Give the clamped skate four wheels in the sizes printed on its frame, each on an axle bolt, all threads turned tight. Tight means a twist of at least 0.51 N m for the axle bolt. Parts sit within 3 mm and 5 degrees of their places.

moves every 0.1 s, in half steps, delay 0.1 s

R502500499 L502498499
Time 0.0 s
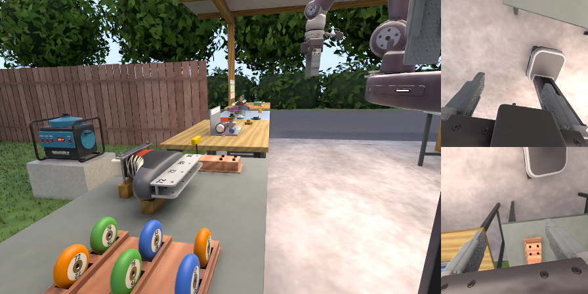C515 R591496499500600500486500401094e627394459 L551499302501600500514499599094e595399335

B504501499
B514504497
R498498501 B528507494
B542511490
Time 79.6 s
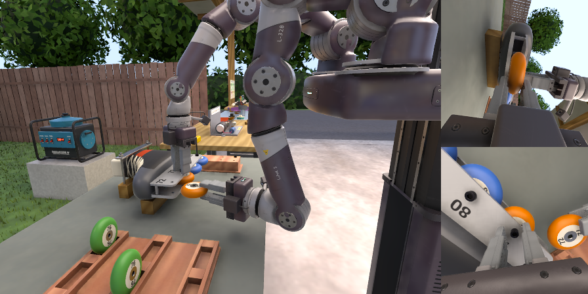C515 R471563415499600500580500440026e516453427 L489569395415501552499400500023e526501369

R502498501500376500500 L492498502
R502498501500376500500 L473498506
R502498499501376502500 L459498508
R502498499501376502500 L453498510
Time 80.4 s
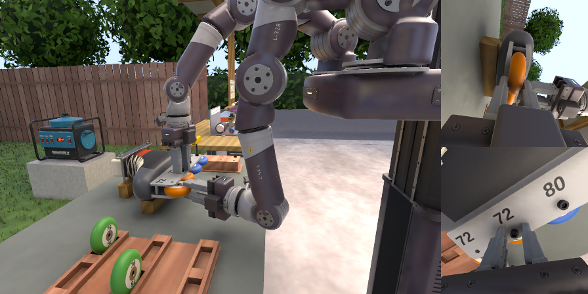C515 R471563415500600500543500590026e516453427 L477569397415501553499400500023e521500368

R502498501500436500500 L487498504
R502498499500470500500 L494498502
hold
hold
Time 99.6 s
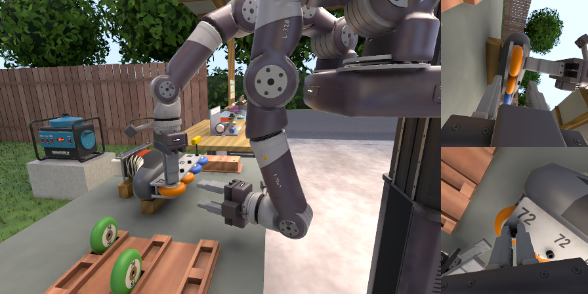C515 R467563397500600500443500582012e517460417 L488569389415501552499400499042e524501360

hold
hold
hold
R502498501501486502500
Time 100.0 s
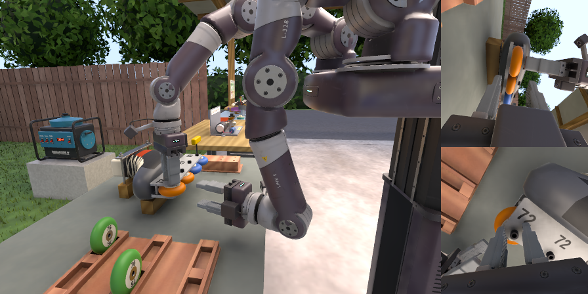C515 R467564397500600500443500582027e517460417 L487569389415501552499400499042e523501360

R502498501501460502500
R502496501500428500500
R502496501500398500500
R502496501500382500500
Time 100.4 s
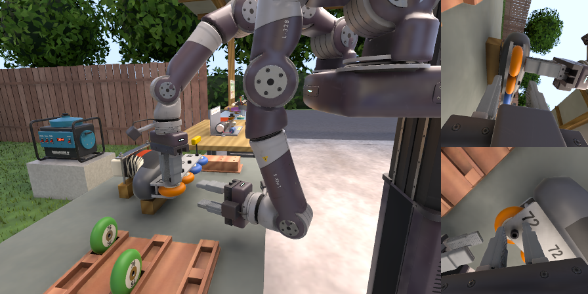C515 R467563397499600500417499556027e517460416 L488569389415501552499400499042e524501360

R502498501500378500500
R502496501500376500500
R502496501500376500500
R502496501500376500500
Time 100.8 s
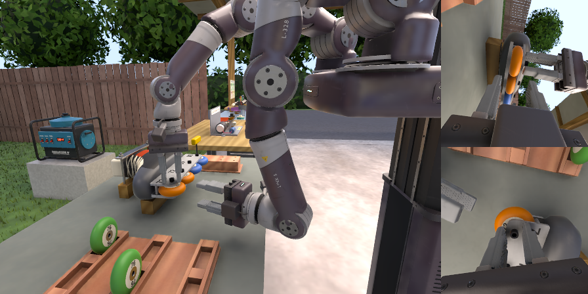C515 R467563397499600500404499472027e517460416 L488569389415501552499400499042e524501360

R502498501500376500500
R502498501500376500500
R502498501500376500500
R502498501500376500500
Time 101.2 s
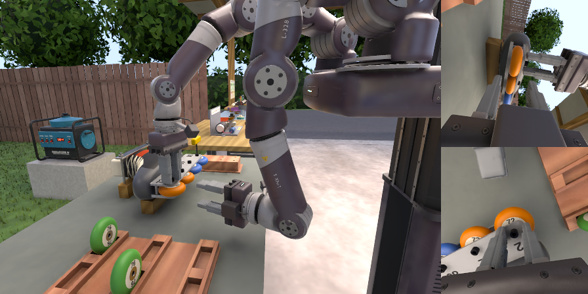C515 R467563397499600500462500408027e517460417 L488569389415501552499400499042e524501360

R503498503500376500500
R503498503500376500500
R502498501500376500500
R502498501500376500500
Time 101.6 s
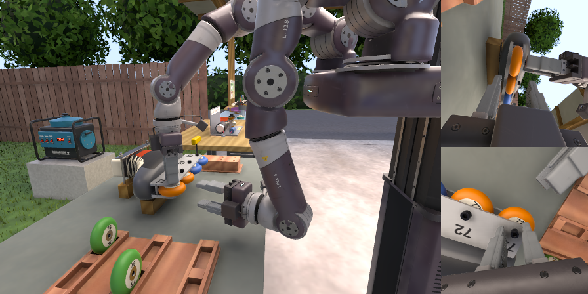C515 R467563397500600500547500412027e517460417 L488569389415501552499400499042e524501360

R502498501501376502500
R502498501501376502500
R502498501500376500500
R502498501500376500500
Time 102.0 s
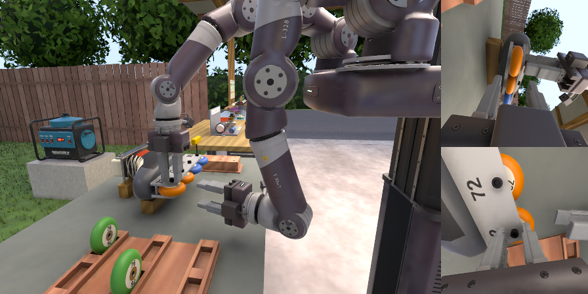C515 R467563397499600500598501481027e517460417 L488569389415501552499400499042e524501360

R502498501500376500500
R502498501501376502500
R502498501501376502500
R502498501500376500500
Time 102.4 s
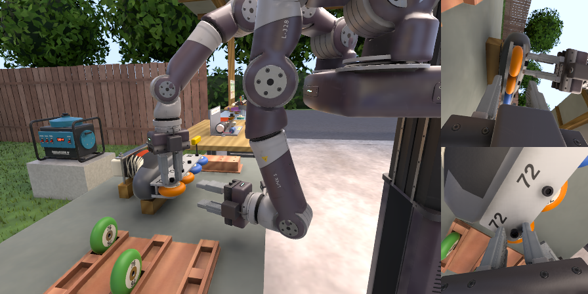C515 R467563397499600500576501565027e517460417 L488569389415501552499400499042e524501360

R502498501500376500500
R502498501500386500500
R502498501500408500500
R502498501500438500473
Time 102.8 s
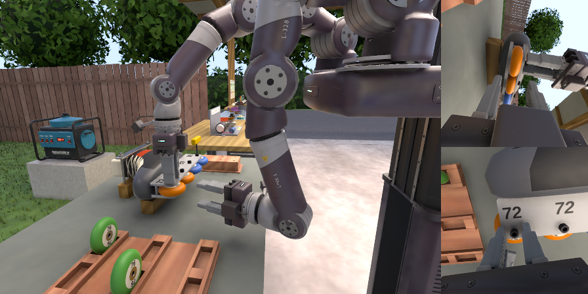C515 R467563397500600500503500600027e517460417 L488569389415501552499400499042e524501360

R502498501500470500500
hold
hold
R502498501498516501500
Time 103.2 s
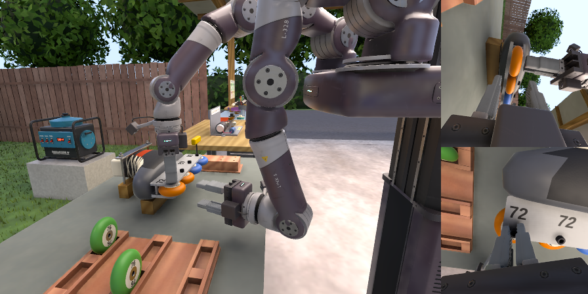C515 R467563397500600500482500598011e517460417 L488569389415501552499400499042e524501360

R502498501500542500500
R502498501500574500500
R502498501500602500500
R502498501500618500500
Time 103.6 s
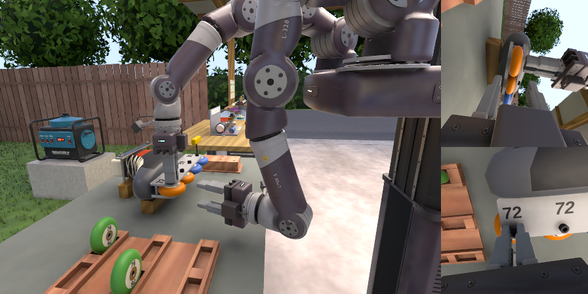C515 R467563397500600500520500598011e517460417 L488569389415501552499400499042e524501360

R502498501501622502500
R502498501500624500500
R502498501500624500500
R502498501500624500500
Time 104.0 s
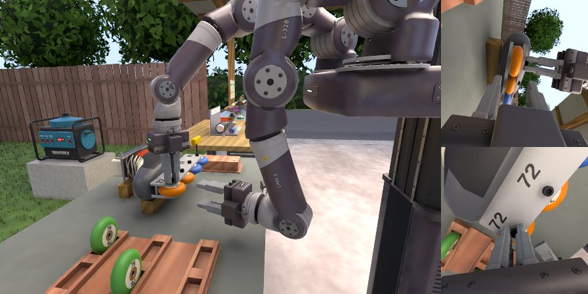C515 R467563397500600500588500547011e517460417 L488569389415501552499400499042e524501360

R502498501500624500500
R502498501500622500500
R502498501500624500500
R502498501500624500500
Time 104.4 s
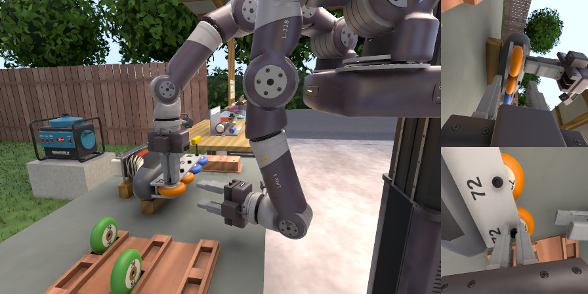C515 R467563397500600500592500461011e517460417 L488569389415501552499400499042e524501360

R502498501500624500500
R502498501500624500500
R502498501500624500500
R502498501500624500500
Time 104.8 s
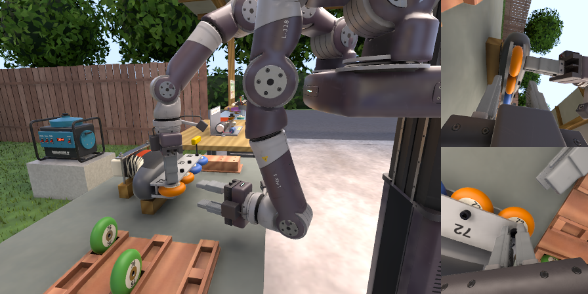C515 R467563397500600500527500404011e517460417 L488569389415501552499400499042e524501360

R502498501500622500500
R502498501500624500500
R502498501500624500500
R502498501500624500500
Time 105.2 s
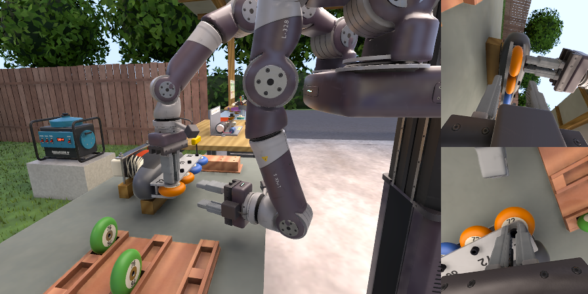C515 R467563397500600500442500418011e517460417 L488569389415501552499400499042e524501360

R502498501500622500500
R502498501500624500500
R502498501500624500500
R502498501500624500500
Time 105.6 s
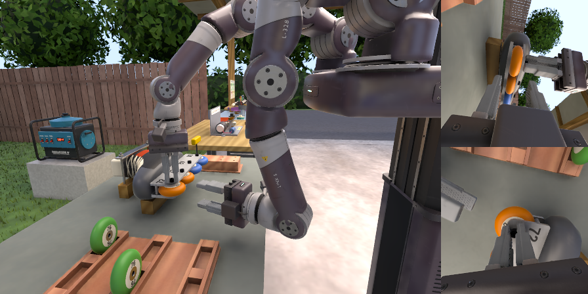C515 R467563397500600500400500493011e517460417 L488569389415501552499400499042e524501360

R502498501500624500500
R502498501500612500500
R502498501500592500500
R502498501500562500500
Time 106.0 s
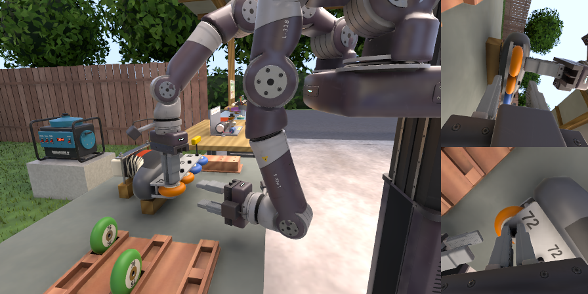C515 R467563397500600500428500569011e517460417 L488569389415501552499400499042e524501360

R502498501500530500500
hold
hold
R502498501500500500515
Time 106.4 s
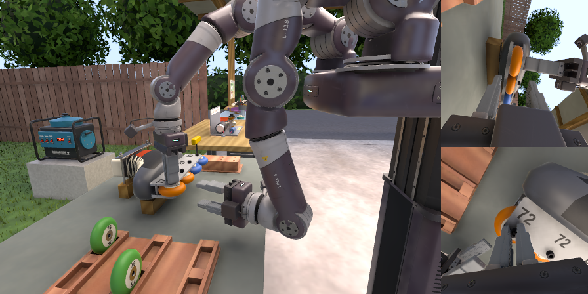C515 R467563397500600500443500582011e517460417 L488569389415501552499400499042e524501360

hold
hold
hold
R502498501500496500500
R502498501500472500500
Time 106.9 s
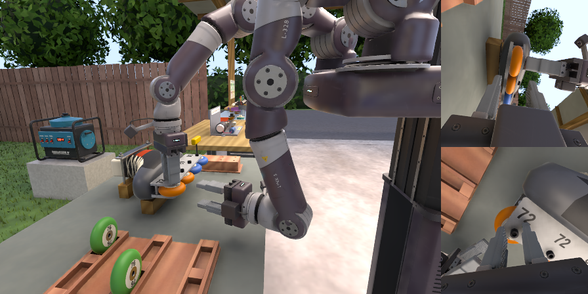C515 R467563397500600500443500582026e517460417 L488569389415501552499400499042e524501360

R502498501500442500500
R502498501500412500500
R502498501500390500500
R502498501500380500500
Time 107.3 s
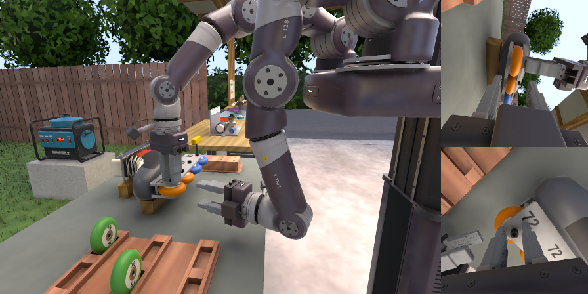C515 R467563397500600500417500556026e517460416 L488569389415501552499400499042e524501360

R502498501498376501500
R502498501498376501500
R502498501500376500500
R502498501500376500500
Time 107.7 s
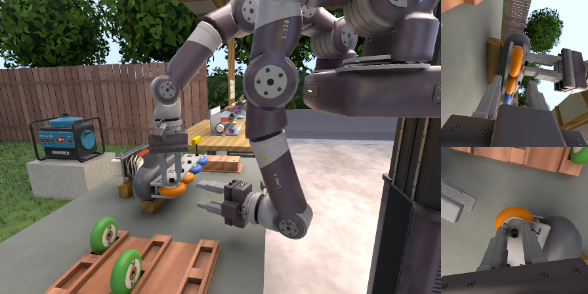C515 R467563397499600500404499472026e517460417 L488569389415501552499400499042e524501360

R502498501500376500500
R502498501500378500500
R502498501500376500500
R502498501500376500500
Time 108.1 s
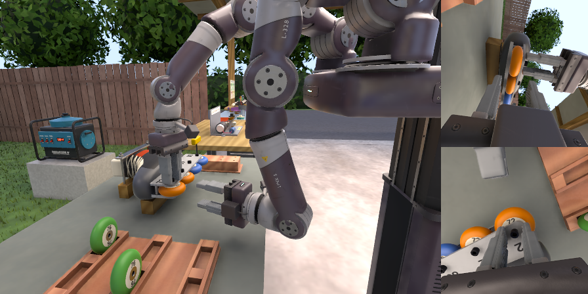C515 R467563397499600500461500408026e517460417 L488569389415501552499400499042e524501360

R501498502500376500500
R502498501500376500500
R502498501500376500500
R502498501500376500500
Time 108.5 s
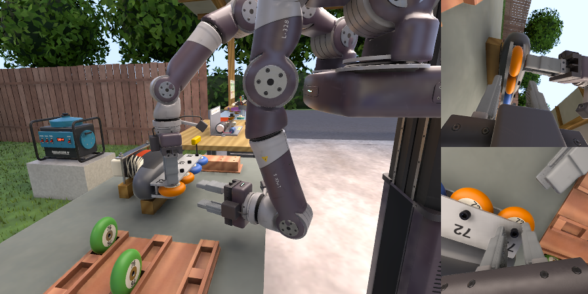C515 R467563397500600500547500412026e517460417 L488569389415501552499400499042e524501360

R502498501500378500500
R502498501501376502500
R502498501501376502500
R502498501500376500500
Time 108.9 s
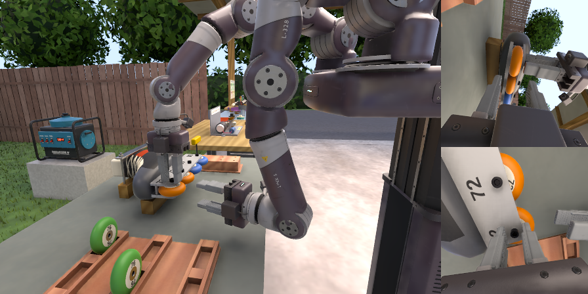C515 R467563397500600500598500481026e517460417 L488569389415501552499400499042e524501360

R502498501500376500500
R502498501500376500500
R502498501500376500500
R502498501500378500500
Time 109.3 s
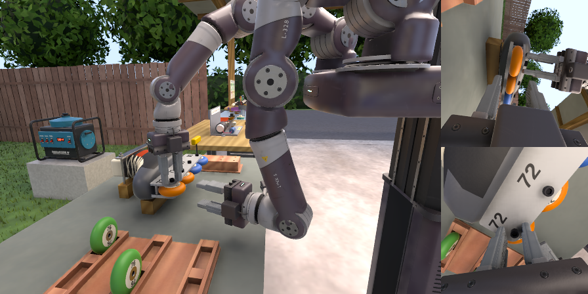C515 R467563397500600500576500565026e517460417 L488569389415501552499400499042e524501360

R502498501500380500500
R502498501500398500500
R502498501500420500500
R502498501498454501500
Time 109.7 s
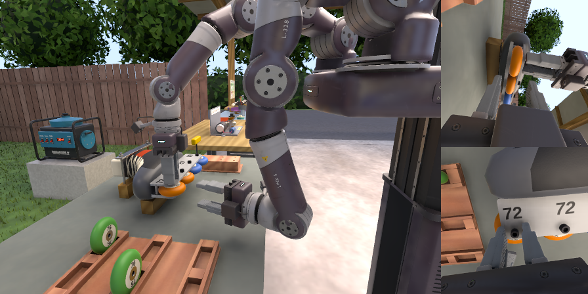C515 R467563397500600500503500600026e517460416 L488569389415501552499400499042e524501360

hold
R503498503500498500500
hold
hold
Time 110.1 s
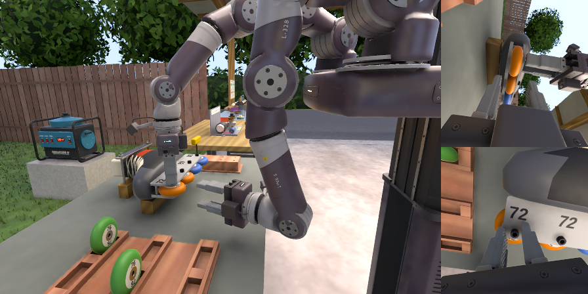C515 R467563397500600500483500599026e517460417 L488569389415501552499400499042e524501360

R502498501500500500474
hold
hold
hold
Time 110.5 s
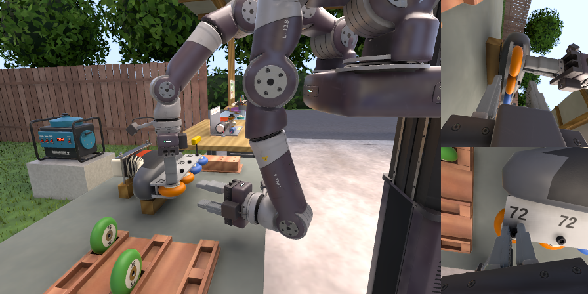C515 R467563397500600500483500598012e517460417 L488569389415501552499400499042e524501360

R501498502500506500500
R501498502501528502500
R501498502501556502500
R501498502500588500500
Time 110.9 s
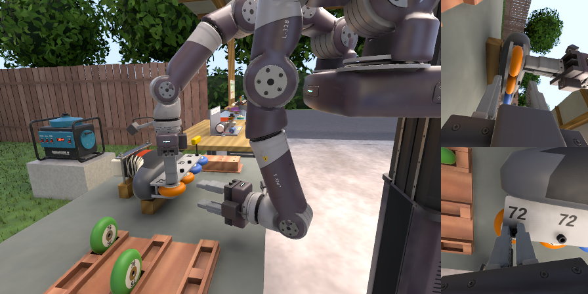C515 R467563397500600500491500600011e517460417 L488569389415501552499400499042e524501360

R501498502501610502500
R501498502501622502500
R501498502500624500500
R501498502500624500500
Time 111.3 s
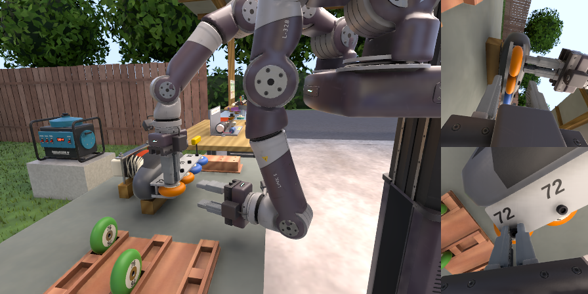C515 R467563397500600500559500581011e517460417 L488569389415501552499400499042e524501360

R502498501501622502500
R502498501501624502500
R502498501500624500500
R502498501500624500500
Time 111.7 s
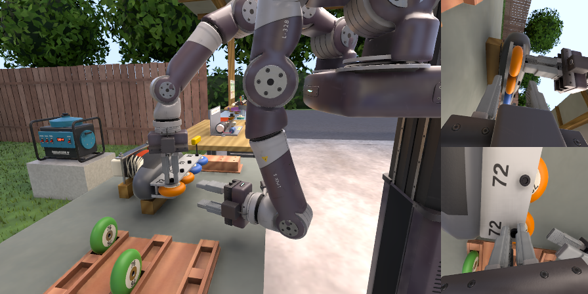C515 R467563397500600500600500504011e517460417 L488569389415501552499400499042e524501360

R502498501500624500500
R503498503500624500500
R502498501500624500500
R502498501500622500500
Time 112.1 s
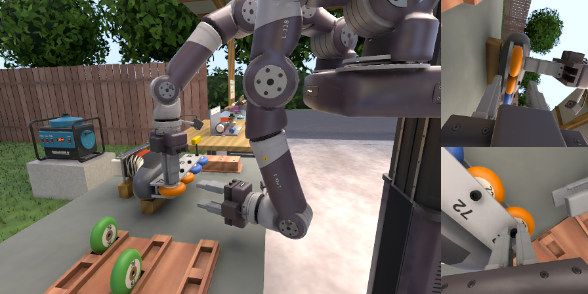C515 R467563397500600500566500425011e517460417 L488569389415501552499400499042e524501360

R502498501500622500500
R502498501500624500500
R502498501500624500500
R502498501500624500500
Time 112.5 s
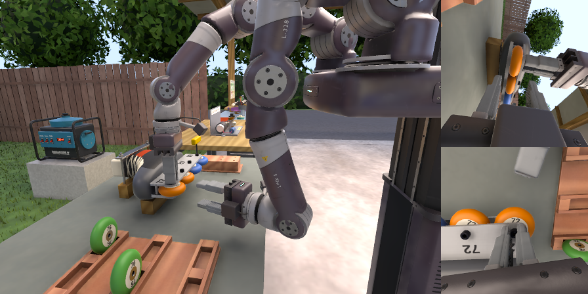C515 R467563397500600500483500401011e517460417 L488569389415501552499400499042e524501360

R502498501500624500500
R502498501500622500500
R502498501500624500500
R502498501500622500500
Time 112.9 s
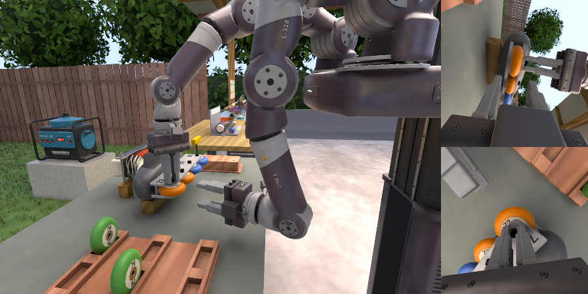C515 R467563397499600500413499451011e517460417 L488569389415501552499400499042e524501360

R502498501500624500500
R502498501500624500500
R502498501500620500500
R502498501500604500500
